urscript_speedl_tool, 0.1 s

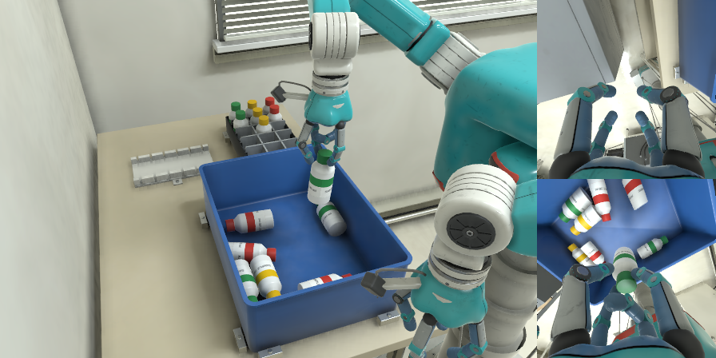R 99 439 660, 1 100 0, 88 0 48, 1, tips 0 -31 123, 18 0 127, 0 -17 79, -19 0 127. L 203 493 319, 2 100 0, -72 1 69, 43, tips 0 28 123, 28 0 123, 0 -28 123, -28 0 123. Base. Camera 693, -1 60 80, 100 1 0

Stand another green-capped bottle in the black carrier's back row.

speedl(in_tool([0.249, 0.039, -0.002, 0.01, -0.02, -0.34]), a=5) # right
rq_move(253) # right
set_thumb([0.000, 0.000, 0.000]) # right
set_index([0.000, 0.000, 0.000]) # right
set_middle([0.000, 0.000, 0.000]) # right
set_ring([0.000, 0.000, 0.000]) # right
speedl(in_tool([0.000, 0.000, 0.000, 0.00, 0.00, 0.00]), a=5) # left
rq_move(169) # left
set_thumb([0.000, 0.000, 0.000]) # left
set_index([0.000, 0.000, 0.000]) # left
set_middle([0.000, 0.000, 0.000]) # left
set_ring([0.000, 0.000, 0.000]) # left
set_base([0.000, 0.000, 0.00])
